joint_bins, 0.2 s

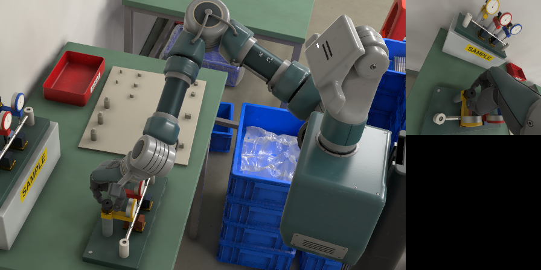R joints 108 15 -119 114 -118 77 -60, 494 33 128, -1 1 -100, 97 -26 -1, 15, tips 13 26 124, 15 68 126, 6 45 63, -10 43 56, -22 41 51. Torso joints 716. Base. Camera 115 884 1183, 16 -73 -67, -95 -29 10

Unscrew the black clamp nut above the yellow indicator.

121 107 135 100 166 168 185 45 128 128 128 128 128 127 128 128 128 128 128 128 128 128 128 128 128 128 128
